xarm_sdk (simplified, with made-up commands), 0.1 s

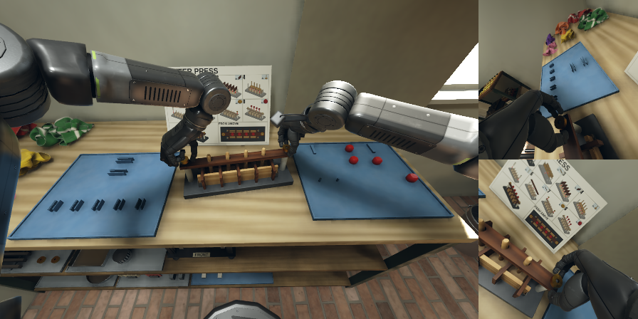R 580 -95 122, -1 -1 -100, 96 29 -1, 33, tips 15 23 125, 24 70 126, 6 71 125, -10 40 66, -22 39 59. L 502 212 123, 0 0 -100, 35 -94 0, 32, tips 15 -23 124, 24 -70 125, 7 -71 125, -10 -40 66, -21 -39 60. Base. Head 6 37. Camera 155 8 497, 69 8 -72, 10 -99 -2
right.set_servo_cartesian([580.1, -94.7, 121.6, -179.3, 0.2, 107.0])
right.set_gripper_position(288)
right.move_thumb(14.7, 23.1, 124.5)
right.move_index(23.7, 70.5, 125.9)
right.move_middle(6.2, 70.8, 125.4)
right.move_ring(-9.8, 40.2, 65.8)
right.move_little(-21.6, 39.4, 59.3)
left.set_servo_cartesian([502.4, 212.4, 123.0, 179.9, 0.0, 20.8])
left.set_gripper_position(285)
left.move_thumb(15.0, -23.2, 124.1)
left.move_index(23.7, -70.2, 125.3)
left.move_middle(6.6, -70.6, 125.0)
left.move_ring(-9.6, -40.1, 66.3)
left.move_little(-20.7, -39.0, 59.6)
base.move(0.0, 0.0, 0.0)
head.move(5.7, 37.1)

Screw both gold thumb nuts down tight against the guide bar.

right.set_servo_cartesian([581.4, -94.6, 121.4, -179.9, -0.1, 130.9])
right.move_thumb(14.7, 22.8, 124.5)
right.move_index(23.7, 71.3, 125.9)
right.move_middle(6.2, 71.1, 125.5)
right.move_ring(-9.8, 40.2, 65.6)
right.move_little(-21.1, 39.3, 59.1)
left.set_servo_cartesian([502.7, 212.8, 122.9, 179.9, 0.1, 20.8])
left.set_gripper_position(290)
left.move_thumb(15.0, -22.7, 124.2)
left.move_index(23.7, -70.1, 125.7)
left.move_middle(6.7, -70.6, 124.7)
left.move_ring(-9.6, -40.2, 66.7)
left.move_little(-21.3, -39.0, 58.9)
